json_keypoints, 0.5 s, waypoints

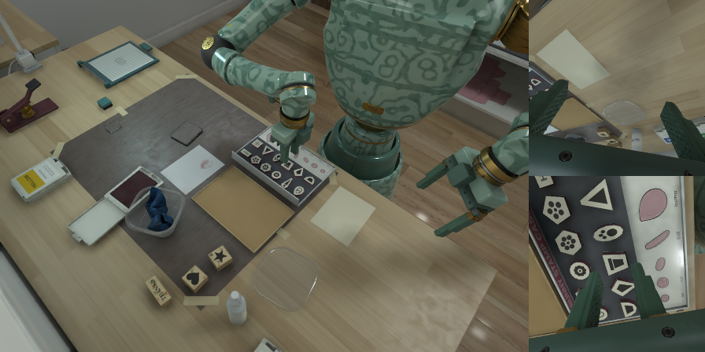R 382 -146 60, 1 0 -100, -96 27 -1, 32. L 467 196 177, 21 -36 -91, 86 50 0, 100. Base. Camera 951 60 753, -54 -26 -80, -46 89 2
{"right": {"points": [380.9, -146.0, 179.5, 406.8, -152.8, 59.8, 357.1, -139.2, 59.3]}, "left": {"points": [441.7, 238.9, 286.1, 518.7, 226.3, 176.9, 414.7, 165.9, 176.8]}, "base": [0.0, 0.0, 0.000]}

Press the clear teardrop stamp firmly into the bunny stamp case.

{"right": {"points": [370.0, -147.2, 237.9, 410.3, -198.4, 118.1, 318.5, -107.0, 118.2]}, "left": {"points": [441.8, 238.9, 286.2, 518.8, 226.3, 177.0, 414.8, 165.9, 176.9]}, "base": [0.0, -0.1, 0.000]}
